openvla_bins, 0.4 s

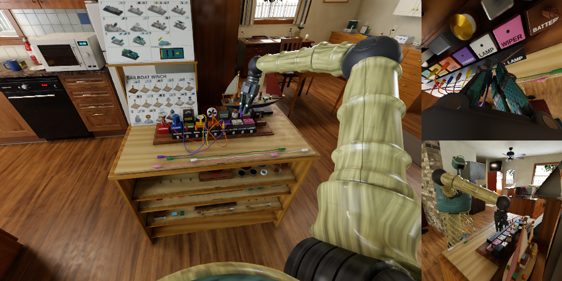R 182 -165 944, -22 90 37, 79 38 -47, 11. Base. Head -29 39. Camera 620, 0 -77 -64

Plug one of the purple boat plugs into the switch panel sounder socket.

128 148 147 128 128 128 0 128 128 128 128 128
